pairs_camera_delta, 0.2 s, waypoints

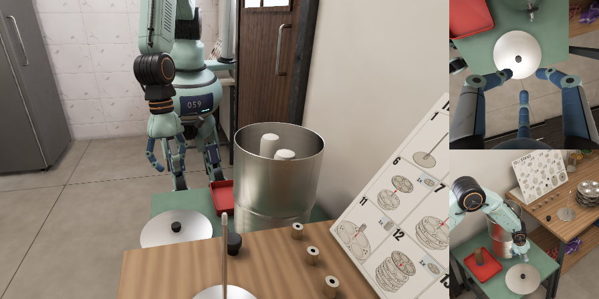R -141 45 722, 10 93 34, -55 34 -76, 45, tips 0 -31 147, 27 16 146, -27 15 147. Base. Camera 1179, 0 -89 -46

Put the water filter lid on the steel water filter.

position x=-5 y=+69 z=+35 rotation rx=-4.4 ry=-10.8 rz=-7.3 grip=+1 thumb thumb_x=+0 thumb_y=+0 thumb_z=+0 index index_x=+1 index_y=+1 index_z=+0 middle middle_x=-1 middle_y=+0 middle_z=+0 | base forward=+0 left=+0 turn_left=+0.0
